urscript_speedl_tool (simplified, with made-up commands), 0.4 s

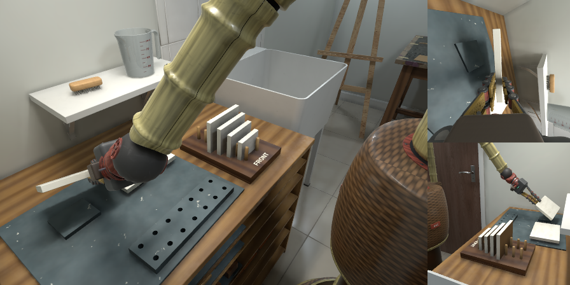R -282 415 489, -59 58 56, -31 -81 50, 15. Base. Camera 1310, 0 56 83, 100 1 0

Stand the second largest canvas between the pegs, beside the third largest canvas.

speedl(in_tool([-0.121, 0.067, -0.042, 0.00, -0.49, 0.97]), a=5)
rq_move(239)
set_base([0.000, 0.000, 0.000])
